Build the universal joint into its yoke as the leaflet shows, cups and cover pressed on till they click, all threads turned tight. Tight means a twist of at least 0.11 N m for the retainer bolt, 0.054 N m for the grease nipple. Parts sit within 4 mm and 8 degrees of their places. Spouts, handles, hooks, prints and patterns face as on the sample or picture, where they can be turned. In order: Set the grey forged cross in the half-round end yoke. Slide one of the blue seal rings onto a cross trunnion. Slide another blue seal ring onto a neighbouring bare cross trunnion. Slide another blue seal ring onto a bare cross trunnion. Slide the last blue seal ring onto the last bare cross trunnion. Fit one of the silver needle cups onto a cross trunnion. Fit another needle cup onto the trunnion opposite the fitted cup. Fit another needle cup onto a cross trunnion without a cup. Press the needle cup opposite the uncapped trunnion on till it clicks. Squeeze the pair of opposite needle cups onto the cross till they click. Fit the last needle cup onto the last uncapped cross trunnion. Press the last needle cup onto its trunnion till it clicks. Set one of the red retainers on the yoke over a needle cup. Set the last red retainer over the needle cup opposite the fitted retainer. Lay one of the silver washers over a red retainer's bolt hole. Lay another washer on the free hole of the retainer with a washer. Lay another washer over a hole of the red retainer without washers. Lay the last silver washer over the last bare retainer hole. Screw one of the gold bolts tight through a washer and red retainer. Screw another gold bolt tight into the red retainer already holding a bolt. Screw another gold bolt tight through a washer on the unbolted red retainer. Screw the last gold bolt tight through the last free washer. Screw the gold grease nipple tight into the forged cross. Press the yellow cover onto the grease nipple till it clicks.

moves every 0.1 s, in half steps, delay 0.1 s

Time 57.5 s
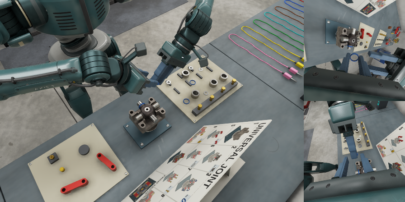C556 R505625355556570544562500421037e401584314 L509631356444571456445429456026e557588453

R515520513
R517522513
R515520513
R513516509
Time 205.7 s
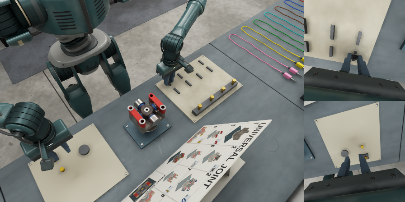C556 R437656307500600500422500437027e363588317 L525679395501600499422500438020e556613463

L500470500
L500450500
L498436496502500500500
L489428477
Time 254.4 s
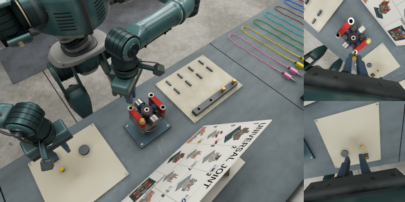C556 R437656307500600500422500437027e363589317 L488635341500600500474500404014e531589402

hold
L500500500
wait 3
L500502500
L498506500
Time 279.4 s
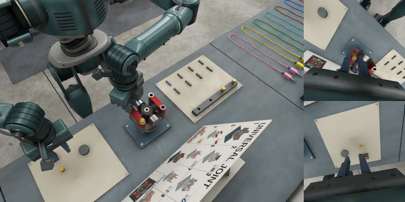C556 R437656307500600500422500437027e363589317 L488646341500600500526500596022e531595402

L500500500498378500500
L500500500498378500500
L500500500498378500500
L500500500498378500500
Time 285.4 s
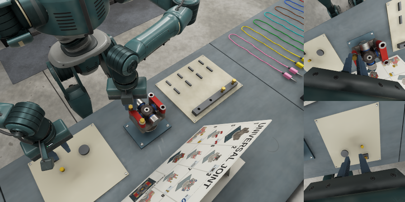C556 R437656307500600500422500437027e363589317 L488646341500600500600500504020e531595402

hold
L500500500500492500500
L500500500500460500500
L500500500498426500500
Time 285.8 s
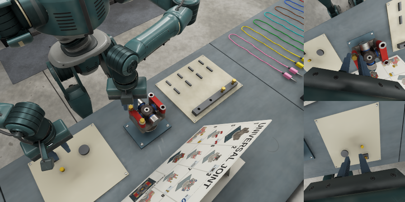C556 R437656307500600500422500437027e363589317 L488646341500600500600500509022e531595402

L500500500498408500500
L502500500498404500500
L500500500500402500500
L500500500500408500500
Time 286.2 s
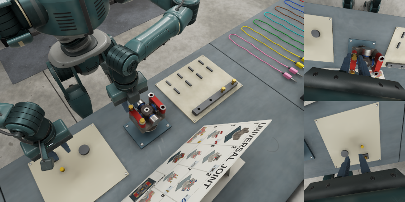C556 R437656307500600500422500437027e363589317 L488646341500600500574500567022e531595402

L500500500498440500500
L500500500498476500489
hold
hold
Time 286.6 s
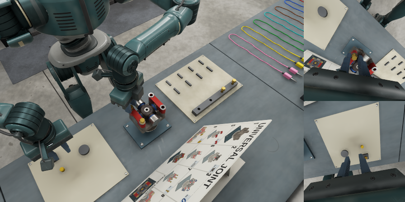C556 R437656307500600500422500437027e363589317 L488646341500600500545500589016e531595402

hold
L500500500500508500500
L500500500502548500497
L500500500502592500497
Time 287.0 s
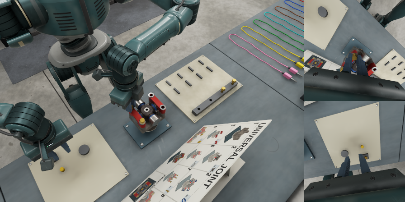C556 R437656307500600500422500437027e363589317 L488646341500600500550500587014e531595402

L500500500502614500500
L500500500502612500500
L500500500502582500500
L500500500502550498500
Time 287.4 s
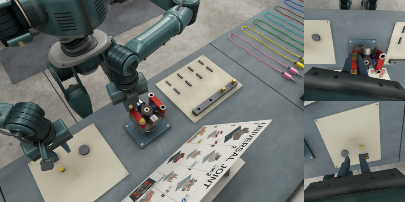C556 R437656307500600500422500437027e363589317 L488646341500600500596500528014e531595402

L500500500502532498500
L500500500500526500500
L500500500500516500500
hold
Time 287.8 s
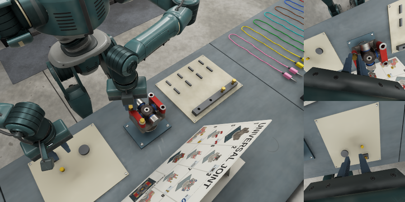C556 R437656307500600500422500437027e363589317 L488646341500600500600500506014e531595402

hold
L500500500500500500510
L500498500500500500508
hold
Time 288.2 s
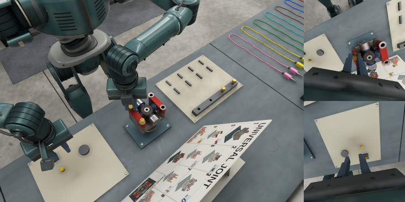C556 R437656307500600500422500437027e363589317 L488646341500600500600500504021e531595402

hold
L500500500500494500500
L500500500500460500500
L500500500500426500500
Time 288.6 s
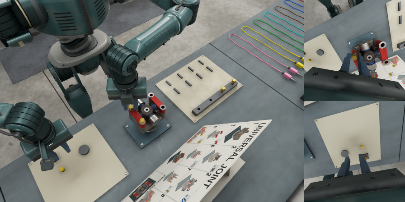C556 R437656307500600500422500437027e363589317 L488646341500600500600500506022e531595402

L500500500498406500500
L500500500498402500500
L502500500498402500500
L500500500498410500500
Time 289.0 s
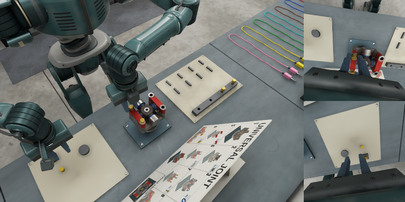C556 R437656307500600500422500437027e363589317 L488646341500600500573500568022e531595402

L500500500498442500500
L500500500500476500489
hold
hold
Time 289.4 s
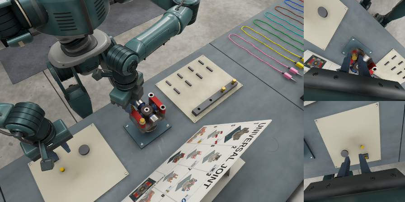C556 R437656307500600500422500437027e363589317 L488646341500600500546500589015e531595402

hold
L500500500500508500500
L500500500500548500497
L500502500502590500497
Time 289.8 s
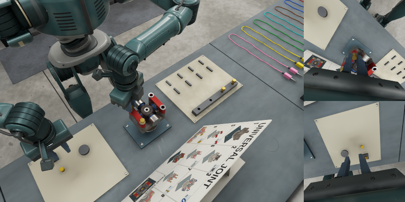C556 R437656307500600500422500437027e363589317 L488646341500600500550500587014e531595402

L500502500502614500497
L500502500502612500500
L500500502502584500500
L500500502502550500500
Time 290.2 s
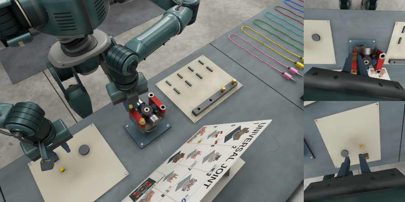C556 R437656307500600500422500437027e363589317 L488646341500600500593500536014e531595402

L500500502502532500500
L500500502502526500500
L500500502502516500500
hold
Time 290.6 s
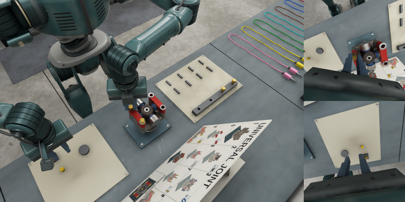C556 R437656307500600500422500437027e363589317 L488646341500600500600500507014e531595402

hold
L500500500500500498510
L500502500500494498508
L500500500500460500500
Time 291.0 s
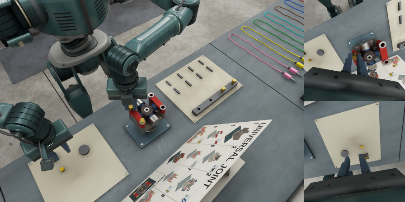C556 R437656307500600500422500437027e363589317 L488646341501600500600499504023e531595402

L500500500498424500500
L500500500498406500500
L500500500498402500500
L500500500498402500500
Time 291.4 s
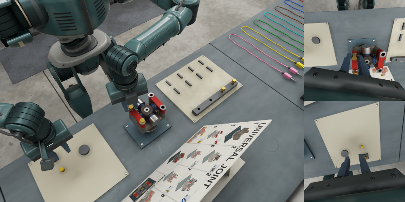C556 R437656307500600500422500437027e363589317 L488646341501600500589499546022e531595402

L500500500498410500500
L500500500498442500500
L500500500500476500489
hold
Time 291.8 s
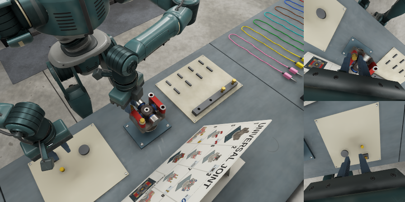C556 R437656307500600500422500437027e363589317 L488646341501600500546500589022e531595402

hold
hold
hold
hold
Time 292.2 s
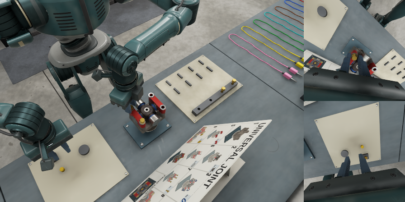C556 R437656307500600500422500437027e363589317 L488646341501600500546499589015e531595402

L500500500500508500500
L500500500500548500500
L500500500502590500497
L500500500502612500497
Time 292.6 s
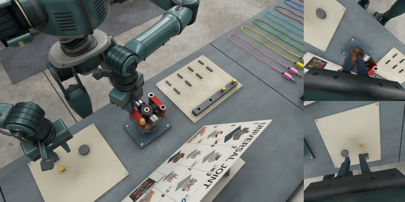C556 R437656307500600500422500437027e363589317 L488646341501600500564499577014e531595402

L500500500502612500500
L500500500502584500500
L500500500502552500500
L500500500502534500494
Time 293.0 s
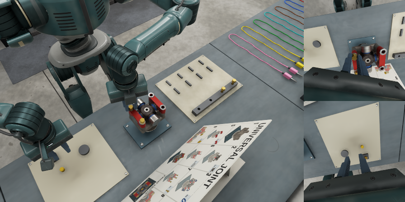C556 R437656307500600500422500437027e363589317 L488646341501600500598499521016e531595402

L500500500500528500500
L500500500500516500500
L500500500500506500500
hold
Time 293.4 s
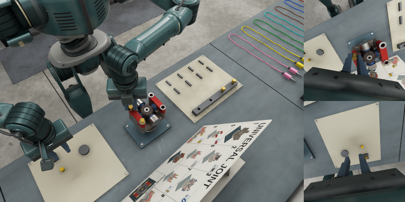C556 R437656307500600500422500437027e363589317 L488646341500600500600500505016e531595402

hold
L500500500500500500510
L500500500500500500506
hold
